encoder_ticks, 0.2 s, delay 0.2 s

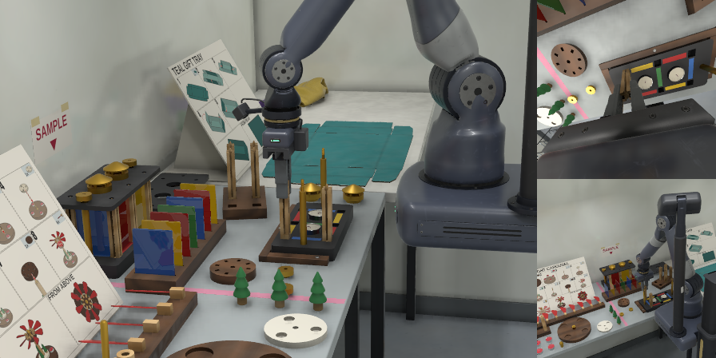R joints -20 29 113 0 38 21, 375 115 117, 0 0 -100, 0 -100 0, 15. Torso joints 536. Base. Camera 36 1616 620, 23 -93 -30, -97 -23 -3
1819,2379,3331,2043,2481,2283,15,536,0,0,2048

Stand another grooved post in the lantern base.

1819,2394,3335,2042,2462,2283,0,536,0,0,2048
